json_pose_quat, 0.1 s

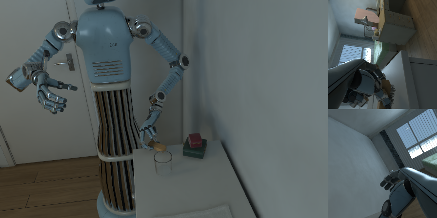R 561 -108 450, 15 93 -33, 99 -12 12, 108, tips 16 23 126, 25 155 127, 7 155 127, -11 156 122, -28 156 103. L 385 191 45, 48 44 -76, -67 74 0, 31, tips 16 -66 127, 26 -115 128, 7 -114 128, -10 -63 58, -22 -62 51. Camera 1488 132 931, -84 9 -53, 13 99 -4
{"right": {"position": [0.561, -0.108, 0.450], "rotation": [0.346, -0.587, -0.566, -0.464], "gripper": 0.108, "thumb": [0.016, 0.023, 0.126], "index": [0.025, 0.155, 0.127], "middle": [0.007, 0.155, 0.127], "ring": [-0.011, 0.156, 0.122], "little": [-0.028, 0.156, 0.103]}, "left": {"position": [0.385, 0.191, 0.045], "rotation": [0.324, -0.339, 0.874, 0.125], "gripper": 0.031, "thumb": [0.016, -0.066, 0.127], "index": [0.026, -0.115, 0.128], "middle": [0.007, -0.114, 0.128], "ring": [-0.010, -0.063, 0.058], "little": [-0.022, -0.062, 0.051]}}

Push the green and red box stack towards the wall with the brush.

{"right": {"rotation": [0.346, -0.587, -0.565, -0.464]}, "left": {"position": [0.378, 0.205, 0.046], "rotation": [0.316, -0.420, 0.836, 0.158], "gripper": 0.016, "thumb": [0.017, -0.080, 0.124], "index": [0.024, -0.101, 0.125], "middle": [0.006, -0.102, 0.124], "ring": [-0.010, -0.065, 0.058], "little": [-0.022, -0.062, 0.050]}}
